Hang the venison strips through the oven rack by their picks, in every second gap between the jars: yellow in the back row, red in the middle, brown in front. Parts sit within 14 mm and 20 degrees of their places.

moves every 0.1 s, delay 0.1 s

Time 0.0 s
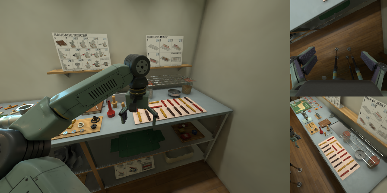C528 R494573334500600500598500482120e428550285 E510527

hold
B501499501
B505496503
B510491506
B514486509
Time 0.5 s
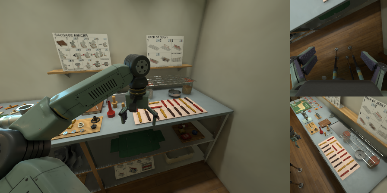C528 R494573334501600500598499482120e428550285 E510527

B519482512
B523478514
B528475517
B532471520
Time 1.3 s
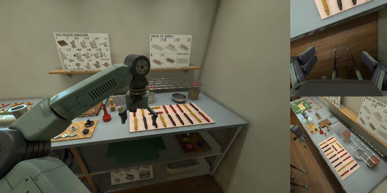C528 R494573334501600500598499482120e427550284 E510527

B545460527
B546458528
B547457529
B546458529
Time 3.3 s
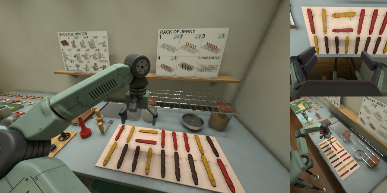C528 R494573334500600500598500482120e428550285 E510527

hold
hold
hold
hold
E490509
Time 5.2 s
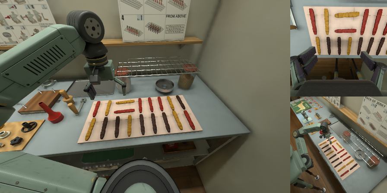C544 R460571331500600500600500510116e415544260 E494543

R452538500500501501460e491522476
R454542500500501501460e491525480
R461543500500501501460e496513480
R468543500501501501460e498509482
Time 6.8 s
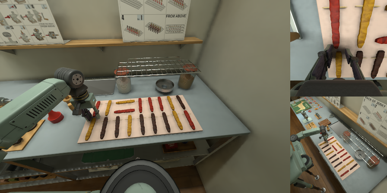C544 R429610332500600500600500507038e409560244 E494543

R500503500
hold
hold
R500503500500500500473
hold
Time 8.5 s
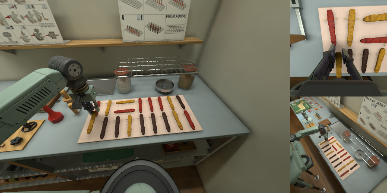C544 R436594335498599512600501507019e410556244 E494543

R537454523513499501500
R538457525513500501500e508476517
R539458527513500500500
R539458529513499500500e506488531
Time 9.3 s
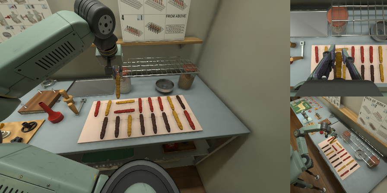C544 R470556359495587548600501509019e417540266 E494543

R531467542513500501500e517495543
R527472545512500500500e518498543
R519479540510499500500e516503537
R511488531507499501500e512503526
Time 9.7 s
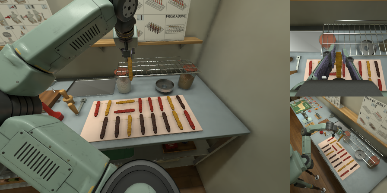C544 R482542377494578563600500509019e425538284 E494543

R505494520504500501500e507500512
hold
hold
R499501500
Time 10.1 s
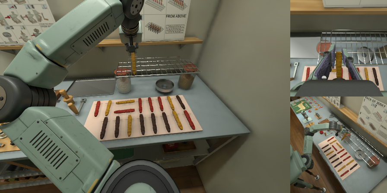C544 R485540384494575566600500510019e429538292 E494543

hold
hold
hold
R498497513506500501500e500507506
R497494528512500502500e500518515
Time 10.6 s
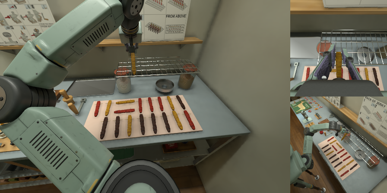C544 R485540385493574567600500510019e429538292 E494543

R497494537515499502500e500519516
R497494540518499502500e500515511
R496495542520500502500e499515508
R495498542520500502500e498517508
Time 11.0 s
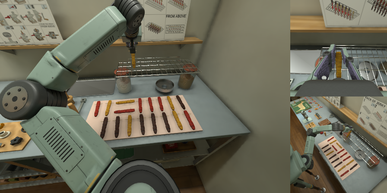C544 R483537401491556582599501511019e429544298 E494543

R495503542520500502500e497522509
R496509538518500503500e497519506
R497522526512500502500e496518503
R499534511504500500500
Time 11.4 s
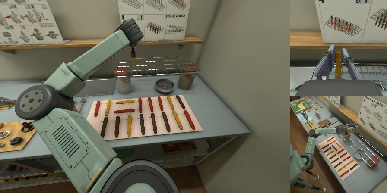C544 R481540418489533594599501512019e429552301 E494543

R500541501495500499500
R500543497489500499500
R501536496489500499500
R501530496491500499500
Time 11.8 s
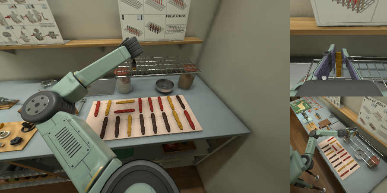C544 R481557419489540591599501511019e427558301 E494543

R500521496494500499500
R500513497
hold
hold
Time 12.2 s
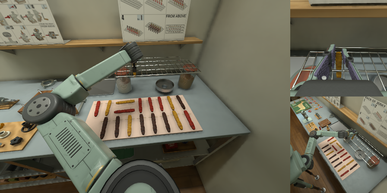C544 R481565417490546588599501511019e426560301 E494543

R500501500499500500500
hold
hold
R500501500500500500519
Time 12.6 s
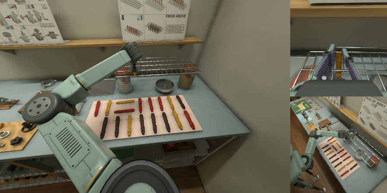C544 R481565417490547588599501511019e427560302 E494543

hold
hold
hold
hold
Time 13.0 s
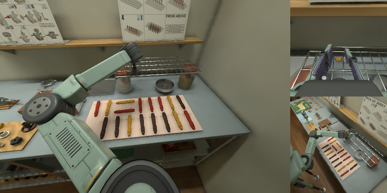C544 R481565417490547588599501511037e426560301 E494543

hold
R500499499
R500492489497500500500
R500485476494500499500e497488491
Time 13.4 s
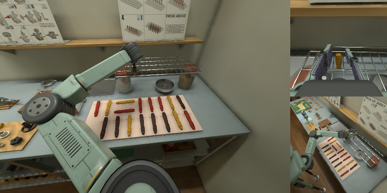C544 R481565417490548587599501511038e426560301 E494543

R498484460491500499500e493485483
R495488447487500499500e489484475
R491493441485501499500e487487471
R487500439484501499500e486492469
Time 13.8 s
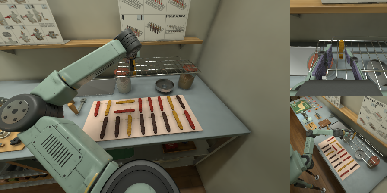C544 R480559398491560579599501511038e423554294 E494543

R482508441484500499500e486497468
R478514444483500498500e487502469
R472522449481500498500e487508470
R466529455480501499500
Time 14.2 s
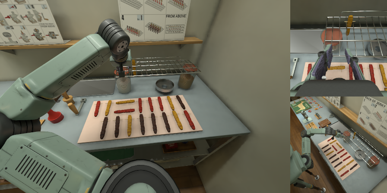C544 R471562373492577564600502510038e417553280 E494543

R462536466480501498500
R461541478480500498500
R462548489481500498500
R466551499483501499500
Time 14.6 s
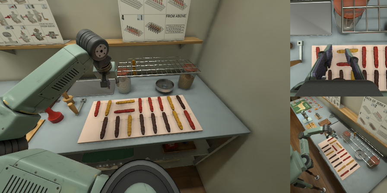C544 R455579360495592539600502508038e412559269 E494543

R472550507485501499500
R479547513488500499500
R487535513492500500500
R493523510495500501500
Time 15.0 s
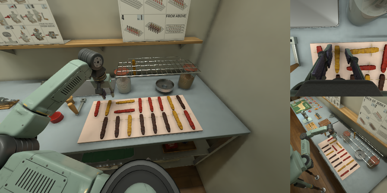C544 R444600364497598520600501506038e411567272 E494543

R497512505
hold
hold
hold
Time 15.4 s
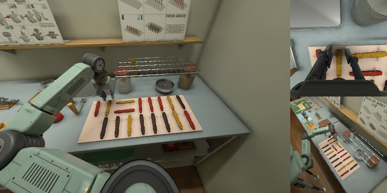C544 R443604365497598517600502506038e412569275 E494543

hold
R500507501500499499500
R500513501
R500513501
R500509501
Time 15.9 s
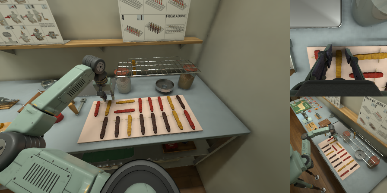C544 R443607366497599517600502507038e412571275 E494543

R500505500
hold
hold
hold
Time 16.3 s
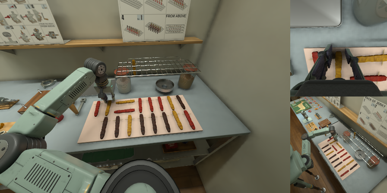C544 R443609366497598517600502507038e411572275 E494543

R500500500499500500473
hold
R500500500500500500500
hold
hold
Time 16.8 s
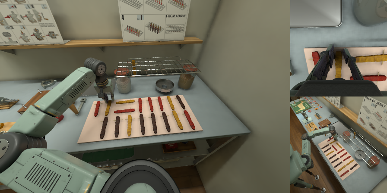C544 R443609366497599516600502507024e411572275 E494543

hold
hold
hold
R502493497501500500500
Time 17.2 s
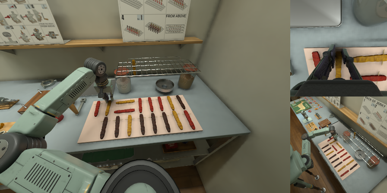C544 R443609366497599517600502507019e411572275 E494543

R504482492502500500500
R510469488504500500500e498490490
R519458487507499501500e499486491
R529453489508499501500
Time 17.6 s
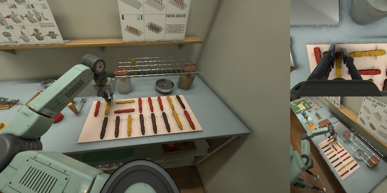C544 R445602363497598520600501507019e411569272 E494543

R534454494509500500500
R538454498510500500500
R541456502510499500500
R542458505510499500500
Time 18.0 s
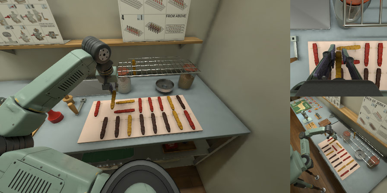C544 R459581360495594534600502509019e412560272 E494543

R543458508510499501500
R543458511510499501500
R542459514510500500500
R540460518511500500500
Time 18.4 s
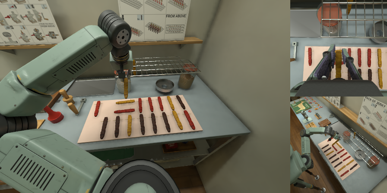C544 R478563363493588547599502511019e419546281 E494543

R539461524511500500500
R534466530510500501500e525480526
R528471536510500501500e525494535
R519480534508500500500e520501530
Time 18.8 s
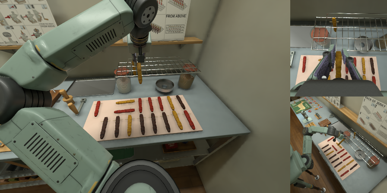C544 R495546373493580560599501511019e430535291 E494543

R511488527505500500500e514500518
R505494517504500500500
R501498508502500500500
hold
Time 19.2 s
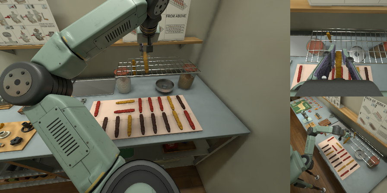C544 R501540384493575566599500512019e437534300 E494543

hold
hold
hold
R498498511506500501500e499509506
R497495523512500502500e498517511
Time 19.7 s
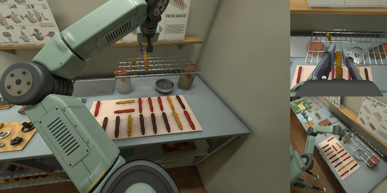C544 R501540385492574567599500512019e437535300 E494543

R496495530516500503500e497517509
R496495533519499503500
R496496534520499503500
R495497535521500503500
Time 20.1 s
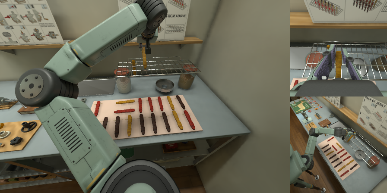C544 R499537397490558581599501512019e436541304 E494543

R495499535521500503500
R495502534520500502500e495522507
R497508532520500502500e495523507
R497515528518501502500e496520505
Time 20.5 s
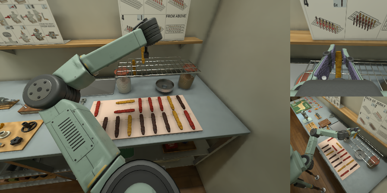C544 R497537412487531594599501513019e435548306 E494543

R498527517507501501500
R499538507495500500500
R500539501486500498500
R500534498482500498500
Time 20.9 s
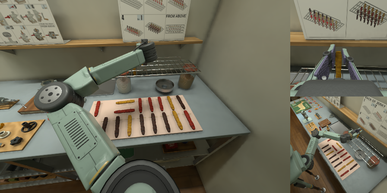C544 R497548421487520597599501513019e434555308 E494543

R500530497483500498500
R500526496486500498500
R500520496491500499500
R500512497495500500500
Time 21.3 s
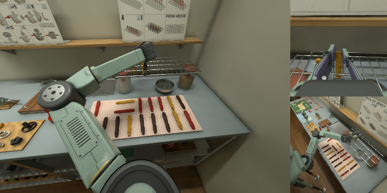C544 R497562419488543590599501513019e435554309 E494543

R500506499
hold
hold
hold
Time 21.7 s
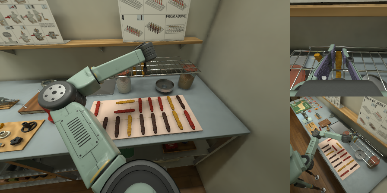C544 R497565419488547588599501513019e435554309 E494543

R500500500500500500518
hold
hold
hold
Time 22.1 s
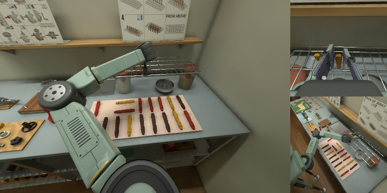C544 R497565419488547588599501513030e435554309 E494543

hold
hold
R501495493499500499500
R502488481496500499500e497493494
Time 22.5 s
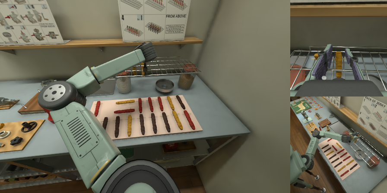C544 R497565418488547588599501513037e435554309 E494543

R501484465493500500500e494487488
R501486449490500500500e490484481
R500490438489499499500e488483476
R498497434488499499500e487487475
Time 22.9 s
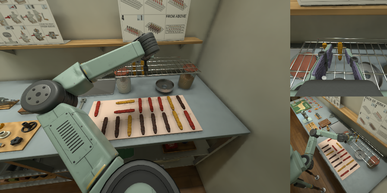C544 R497559401489556582599502512037e432550304 E494543

R496503435487500500500e486492475
R494508434486500500500e486496475
R492514437485499500500e486500477
R489519437484499500500
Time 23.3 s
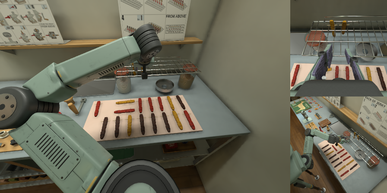C544 R495561372489570571599503512037e425546293 E494543

R485526441483500500500
R482534445482500500500e483509469
R480542453482500499500e485506464
R480549460482500499500
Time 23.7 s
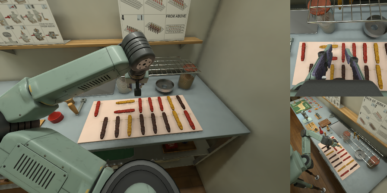C544 R488573347489584553599506511037e418549281 E494543

R482553469483500499500
R485554479485500500500
R489547486488500500500
R494536492492500500500
